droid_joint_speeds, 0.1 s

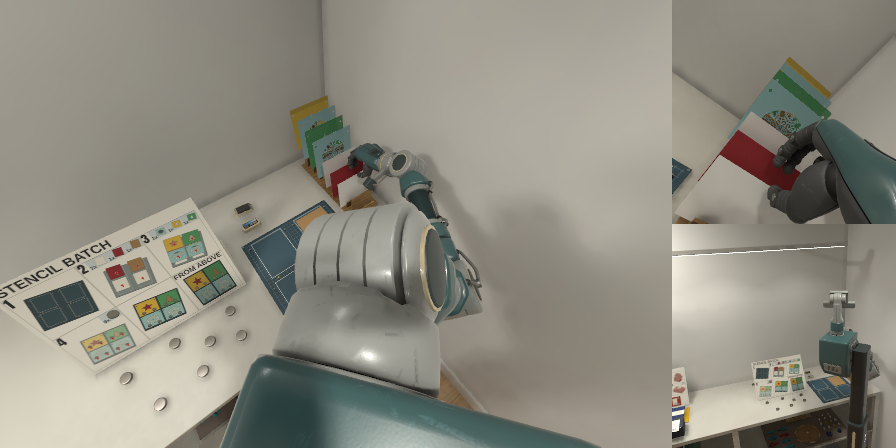R joints -30 17 74 86 72 -43 -47, 144 -692 155, 30 -25 -92, 70 -59 39, 20, tips 15 29 124, 24 64 125, 6 64 125, -10 40 66, -21 39 59. Torso joints 877. Base. Head -77 57. Camera 65 -74 786, 13 -53 -84, -97 -23 0

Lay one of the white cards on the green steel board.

[0.07, -0.01, -0.04, -0.19, 0.12, 0.07, -0.25, 0.79, 0.000, 0.000, 0.000, 0.000, 0.000, 0.000, 0.000, 0.000, 0.000, 0.000, 0.000, 0.000, 0.000, 0.000, 0.000, 0.000, 0.000, 0.000, 0.00, 0.00, 0.00]
